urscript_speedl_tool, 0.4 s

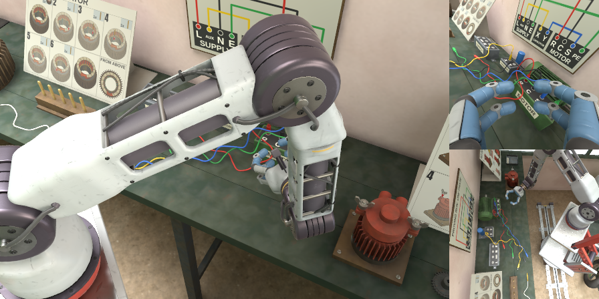R 101 809 677, -17 33 93, 88 -38 30, 27, tips 18 -22 130, 18 22 130, -18 22 131, -18 -21 131. Base. Camera 965, -2 76 65, 100 2 0

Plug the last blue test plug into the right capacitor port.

speedl(in_tool([0.061, -0.075, 0.009, 0.75, -0.37, -0.76]), a=5)
rq_move(200)
set_thumb([0.000, 0.000, 0.000])
set_index([0.000, 0.000, 0.000])
set_middle([0.000, 0.000, 0.000])
set_ring([0.000, 0.000, 0.000])
set_base([0.000, 0.000, 0.000])
